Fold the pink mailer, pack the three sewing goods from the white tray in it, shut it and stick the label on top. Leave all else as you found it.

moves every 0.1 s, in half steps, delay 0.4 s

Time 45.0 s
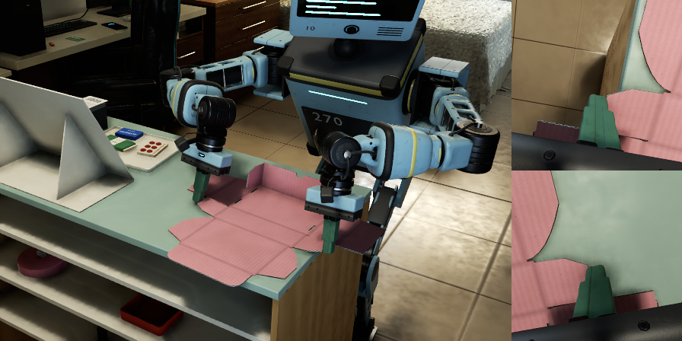C526 R473676573481597484417493555000e454632652 L546676524493597476415506552000e625628558

R521484488 L482486512
R508502497494500492500 L493502504506500508500
R493520504492498484500 L508520494510500515500
R483530511487498477500 L517532489514502522500
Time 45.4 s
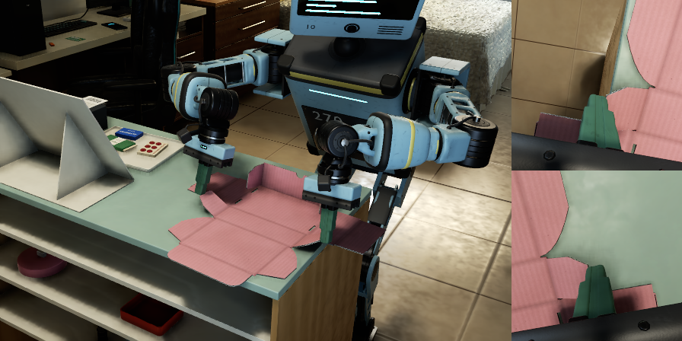C526 R474671572481597483417493555000e455628650 L545670525492597476415506553000e623625558

R483526511481500472500 L518528491518502527500
R487528509480500470500 L514524493520500530500
R493528504481500472500 L508518497517500529500
R507518496489500481500 L495510503511500519500
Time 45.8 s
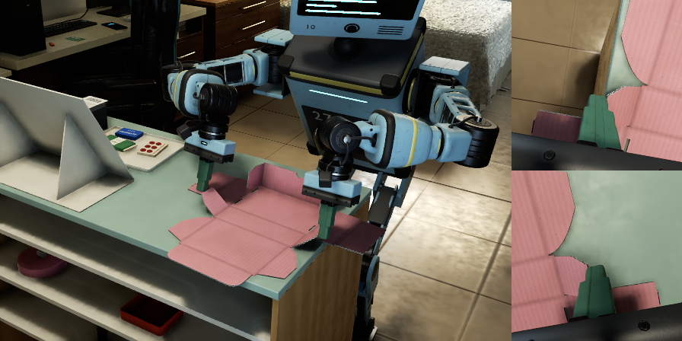C526 R475669571484597481417498555000e454629652 L544668526489597479415502553000e625626558

R517502489 L485500510e496496498
R520484487e506488487 L480486513
R520476487 L479476512
R524476486499498498500 L474476515
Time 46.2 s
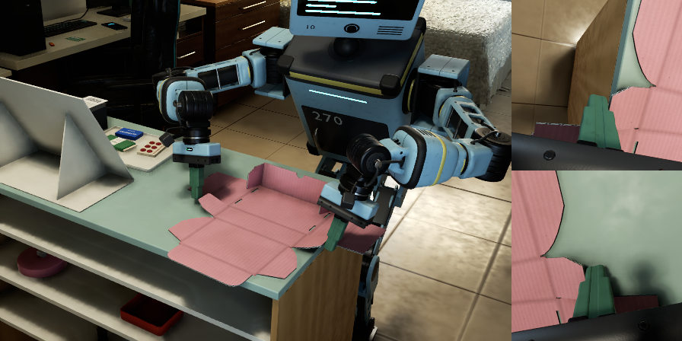C526 R472676574506594467419524553000e447638663 L547674524467594492418476552000e636633558

R528484484 L472484516
R530490480 L469490518
R530488480 L471488517
R529488483 L472490519
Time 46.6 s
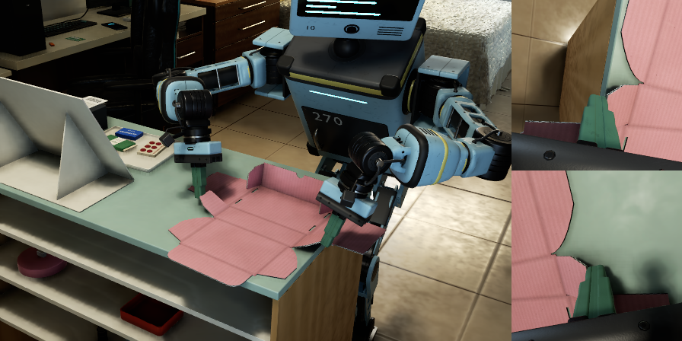C526 R474674572508593465420527554000e448637661 L545672525465593493419473551000e635631558

R527490482 L473492518
R527496482501500504500 L472496516498500497500
R525500483503500508500 L474498515496500493500
R526506485507500510500 L476504514493500490500
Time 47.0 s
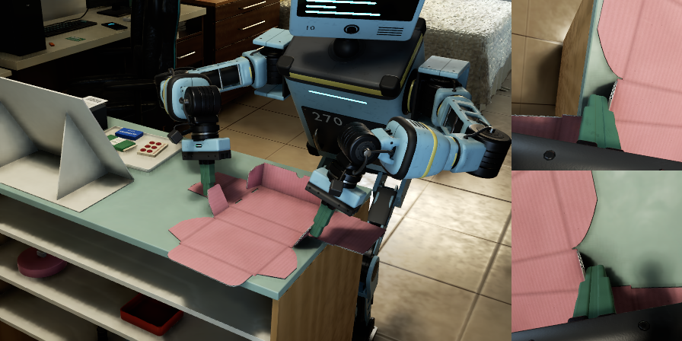C526 R481670568509593465420528553000e450635657 L538668529464593494419472551000e630630558

R523510485508500512500 L476508514492500488500
R522514486509500513500 L478514514491500487500
R518518488509500513500 L480518513492500488500
R517522489507500510500 L483522511493500490500
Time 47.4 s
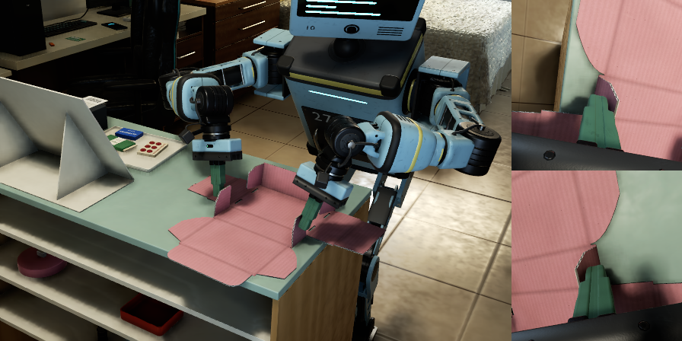C526 R486669564507594466419525553000e454634651 L533667533467594492418475552000e624629558

R513524491504500507500e518500483 L486524507496498493500
R510526493e511504491 L491526504
R507524496e503508498 L495524503500500500500
R503516498 L497516502
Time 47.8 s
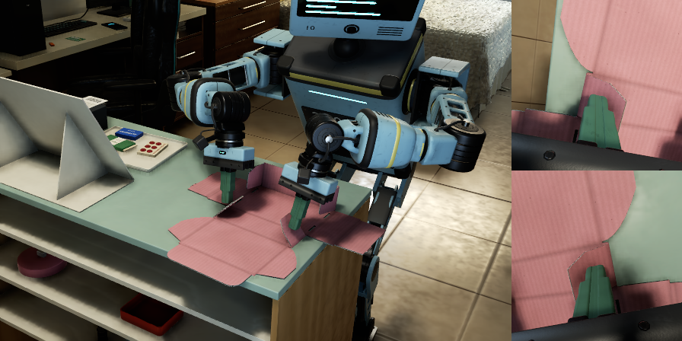C526 R491671561499596472417515554000e461632644 L528669536475596487417485553000e616628559

L498508501
hold
hold
R495488503 L505488497e504486499
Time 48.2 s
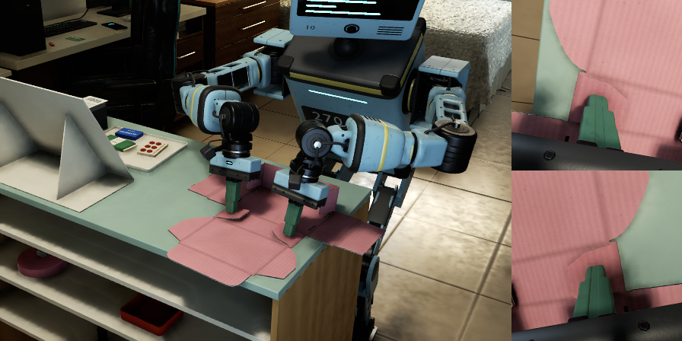C526 R493677560495597474417510554000e463633642 L526674537479597485416490553000e613629559

R487468509 L513470491
R477458515 L523458485
R468466521 L531466482
R459478525502500503500 L540478473498500497500
R456486527504500507510 L544486473497500492510
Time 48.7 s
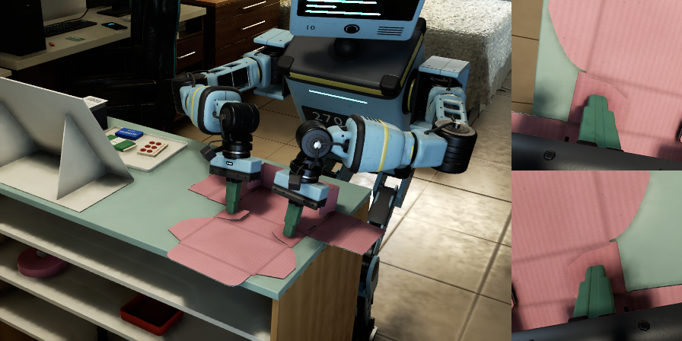C526 R493676560495597474417510554000e463633642 L526674537479597485416490553000e613628559

R473470518509500506507 L527470482498500489507
R492452503514500503514 L504452492501500487516
R508462490521500496500 L487460502509500484500
R513486484527500490518 L479486504517500482520
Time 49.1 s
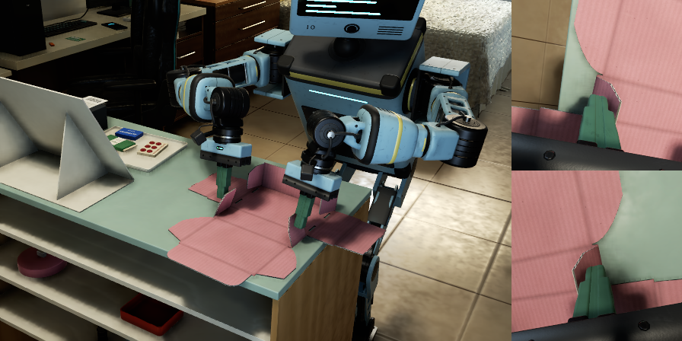C526 R486669564494597475417509555000e459629646 L533666533479597484416491553000e619625558

R516504480530500487500 L476506504521500481500
R515514483529500486494 L480520506521500481494
R511542491524500486500 L489544505519500485500
R503566498519500489500 L498562504515500490500
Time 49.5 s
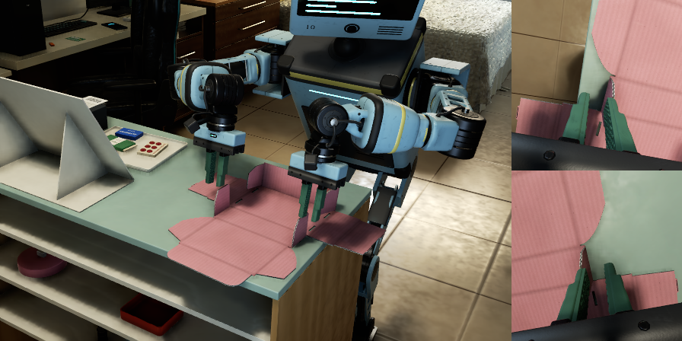C526 R484661566493599485416503555020e462624643 L535659531488598486415497553021e614620560

R500552500510500493500 L500548500508500494500
R500518500
hold
R501500502500500500474
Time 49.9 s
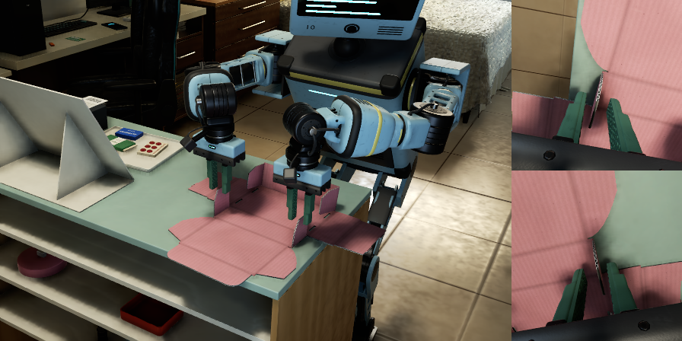C526 R486665562504600506416500555026e474624633 L531664532501600502415500553026e599621564

hold
hold
hold
hold
